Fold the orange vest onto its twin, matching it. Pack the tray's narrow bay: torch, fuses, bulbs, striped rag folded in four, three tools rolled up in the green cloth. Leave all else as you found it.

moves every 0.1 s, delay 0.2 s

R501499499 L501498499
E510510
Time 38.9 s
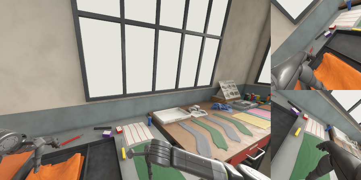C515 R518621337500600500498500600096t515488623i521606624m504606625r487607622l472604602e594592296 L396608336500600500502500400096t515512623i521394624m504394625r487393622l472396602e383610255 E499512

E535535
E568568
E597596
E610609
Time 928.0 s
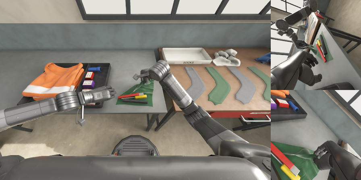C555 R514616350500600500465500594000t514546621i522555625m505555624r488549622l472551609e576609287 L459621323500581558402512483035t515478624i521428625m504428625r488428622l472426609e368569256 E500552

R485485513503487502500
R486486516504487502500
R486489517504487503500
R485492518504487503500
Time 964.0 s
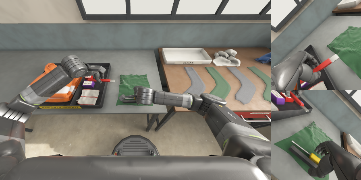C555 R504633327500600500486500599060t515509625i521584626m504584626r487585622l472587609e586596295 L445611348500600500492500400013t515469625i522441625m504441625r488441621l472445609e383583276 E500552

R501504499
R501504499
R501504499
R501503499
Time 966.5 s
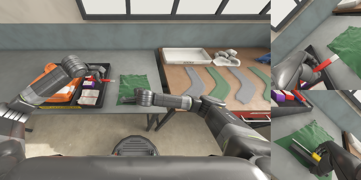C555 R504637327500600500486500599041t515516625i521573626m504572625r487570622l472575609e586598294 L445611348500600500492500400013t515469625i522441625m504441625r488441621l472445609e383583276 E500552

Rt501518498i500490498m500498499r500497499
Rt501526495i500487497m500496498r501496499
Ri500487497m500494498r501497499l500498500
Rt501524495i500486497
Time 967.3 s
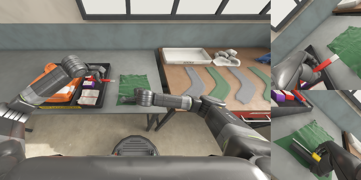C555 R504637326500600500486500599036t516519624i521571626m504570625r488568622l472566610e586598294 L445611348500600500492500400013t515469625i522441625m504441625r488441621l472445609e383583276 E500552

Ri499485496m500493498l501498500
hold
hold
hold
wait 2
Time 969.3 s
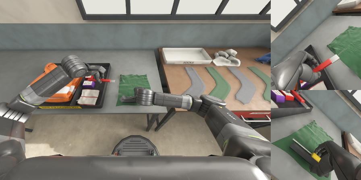C555 R504635327500600500486500599036t516519624i521571626m503569625r488567621l473564610e586597294 L444611348500600500492500400013t514469625i522442625m504442624r488441622l472445609e383583276 E500552

hold
hold
hold
hold
hold
hold
hold
hold
hold
hold
Lt500479493
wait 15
Rt500524494
hold
hold
hold
hold
R501496499
R501493499 Lt501479493m500507497
R500489501
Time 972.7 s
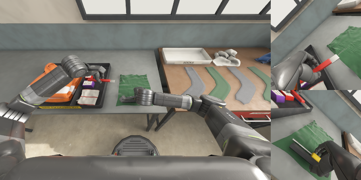C555 R504635327500600500486500599036t516519624i521571626m503569625r488568621l473564610e586597294 L445611348500600500492500400013t515469625i522442625m504442624r488441622l472445609e383583276 E500552

R500488503
R501489507
R502493510
R502495512500501500500
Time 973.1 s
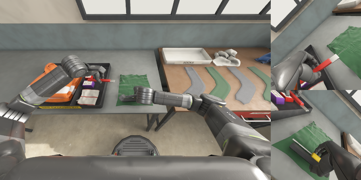C555 R504632328500600500486500599036t516519624i521571626m503569625r488567621l473564610e586596295 L444611348500600500492500400013t515469625i522442625m504442624r488441622l472445609e383583276 E500552

R502497513
R501497513
R501497512
R501498512500501500500
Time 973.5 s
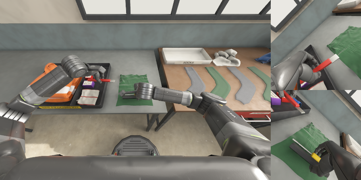C555 R504631332500600500487500599036t516519624i521571626m503569625r488568621l473564610e585595296 L444611348500600500492500400013t515469625i522442625m504442624r488441622l472445609e383583276 E500552

R502499512
R501500512
R501500512
R501501512
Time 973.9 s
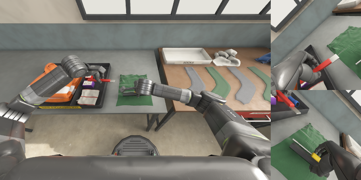C555 R504631338500600500488500599036t516519624i521571626m503569625r488568621l473564610e585594297 L445611348500600500492500400013t515469625i522442625m504442624r488441622l472445609e383583276 E500552

R502501512e499496503
R501501509t501524494e499496503
R501501507501501500500
hold
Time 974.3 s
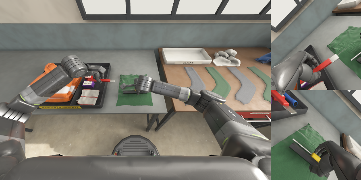C555 R504632343500600500488500599036t516519624i521571626m503569625r488568621l473564610e584592298 L445611348500600500492500400013t515469625i522442625m504442624r488441622l472445609e383583276 E500552

hold
hold
hold
hold
hold
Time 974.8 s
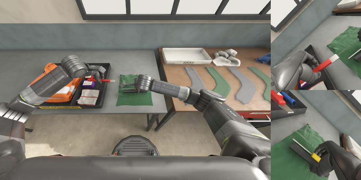C555 R504632344500600500488500599036t516519624i521571626m503569625r488567621l473564610e584593298 L445611348500600500492500400013t515469625i522442625m504442624r488441622l472445609e383583276 E500552

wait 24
Lt499478493r500503498
hold
hold
Lr500502499
hold
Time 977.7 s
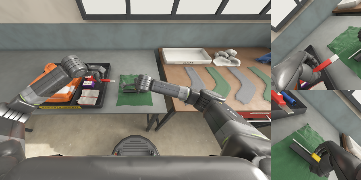C555 R504632344500600500488500599036t516519624i521571626m503569625r488567621l473564610e584593298 L445611348500600500492500400013t515469625i522442625m504442624r488442621l472445609e383583276 E500552

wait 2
R501500499
R501502500
R501504500
R501503499
R501503499
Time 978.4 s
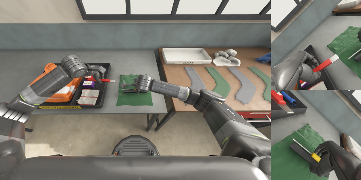C555 R504633344500600500488500599036t516519624i521571626m503569625r488567621l473564610e584593298 L445611348500600500492500400013t515469625i522442625m504441624r488441621l472445609e383583276 E500552

R501503499
R501504500
R501504499499500501500
R500503499
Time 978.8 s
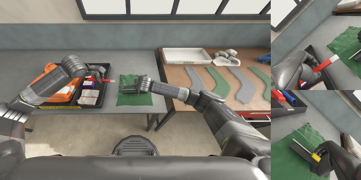C555 R504635345500600500488500599036t516519624i521571626m503569625r488567621l473564610e584594298 L445611348500600500492500400013t515469625i522442625m504441624r488441621l472445609e383583276 E500552

R501502499
R501502499
R501499499
Lr500501500
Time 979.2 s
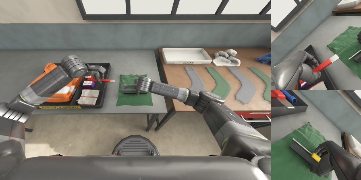C555 R504636345499600500488500599036t516519624i521571626m503569625r488568621l473564610e584594297 L445611348500600500492500400013t515469625i522442625m504441624r488441621l472445609e383583276 E500552

hold
hold
hold
hold
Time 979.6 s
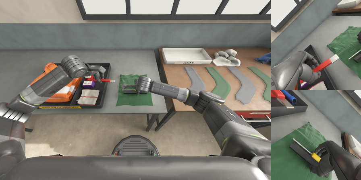C555 R504636345499600499488501599036t516519624i521571626m503569625r488568621l473564610e584594297 L445611348500600500492500400013t515469625i522442625m504441625r488441621l472445609e383583276 E500552

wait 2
Rt501515497i500490498m501496499r500498500
Rt500504500i500498500m500499500r500499500
Rt500499500i500501500m500501500r500501500l500501500
Rt500499500i500501500m500502500r500502500l500502500
Rt500499500i500502500m500502500r500503500l500503500
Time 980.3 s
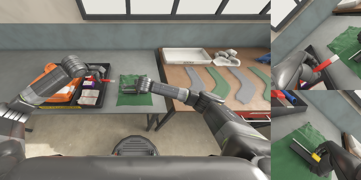C555 R504636345500600499488501599037t517518624i521571626m504570625r488568622l473564610e584594297 L445611348500600500492500400013t515469625i522442625m504441625r488441621l472445609e383583276 E500552

Rt500498500i500502500m500503500r500503500l500503500
Rt500495500i500507500m500507500r500508500l500508500
Rt499497500i500505500r500508500l500512500
Rl500512499
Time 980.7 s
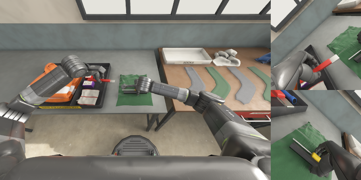C555 R504636345500600499488501599043t516516625i521574626m504573625r488571622l473568610e584594297 L445611348500600500492500400013t515469625i522442625m504441625r488441621l472445609e383583276 E500552

Rt499501500
hold
hold
hold
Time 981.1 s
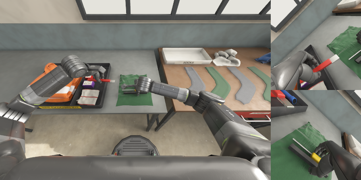C555 R504636345500600499488501599051t516513625i521578626m504578625r488578622l473581609e584594297 L444611348500600500492500400013t515469625i522442625m504441625r488441621l472445609e383583276 E500552

Rt499501500
hold
Rt499502500
Rt499502499
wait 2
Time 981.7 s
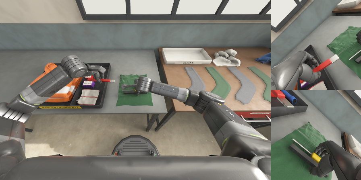C555 R504636345500600499488501599049t515514625i521578626m504578625r488578622l472581609e584594297 L445611348500600500492500400013t515469625i522442625m504441625r488441621l472445609e383583276 E500552

R501495499
R501491499501499500500
R501486499t501500501
R501483499501499499500
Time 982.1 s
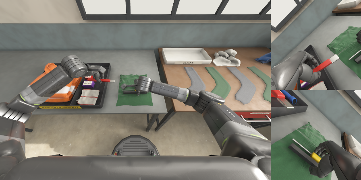C555 R504635345500600500488500599048t514515624i521578626m504578625r488578622l472581609e584594297 L445611348500600500492500400013t515469625i522442625m504441625r488441621l472445609e383583276 E500552

R503480499500498499500
R505480498500498500500
R509482497500497500500
R511485496500497500500
